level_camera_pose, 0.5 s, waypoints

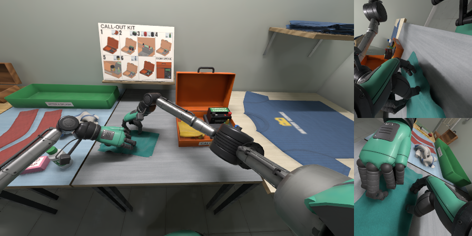R -199 460 400, -4 99 -10, -99 -2 15, 40, tips 15 19 124, 24 75 126, 6 74 126, -10 41 66, -21 39 59. L -212 459 318, 13 90 41, -99 8 15, 39, tips 15 -20 124, 24 -74 125, 6 -74 125, -10 -40 66, -22 -39 60. Base. Head -16 33. Camera 1277, 3 66 75, 100 -5 0
R450615350496599490401498515040t500500500i500500500m500500500r500500500l500500500 L447615330513590541401508515039t500500500i500500500m500500500r500500500l500500500 B500500500 E500500

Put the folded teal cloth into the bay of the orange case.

R450616350496599490401498515031t500506500i500494500m500495500r500500498l500500499 L447616330513590541401508514032t500495500i499506500m500505500
